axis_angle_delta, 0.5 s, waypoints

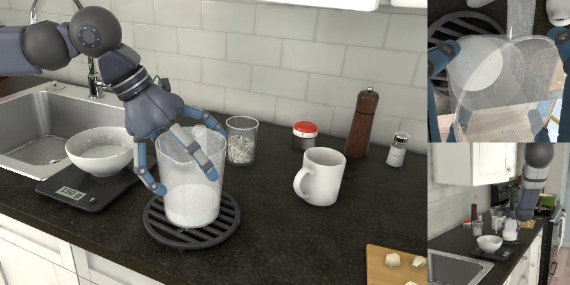R 534 -272 1038, 45 -23 -86, 8 -95 30, 125, tips 0 -68 148, 82 -4 146, 0 73 149, -62 -3 147. Base. Camera 328 -750 1352, 42 78 -46, 89 -46 2

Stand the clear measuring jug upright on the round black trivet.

position: -0.1 0.0 -0.1; rotation: -0.82 -0.20 0.54 0.1; gripper: 13.5; thumb: 0.0 -0.7 0.0; index: 0.3 0.1 0.2; middle: 0.1 0.6 0.1; ring: -0.8 0.0 0.0
base: 0.0 0.0 0.0
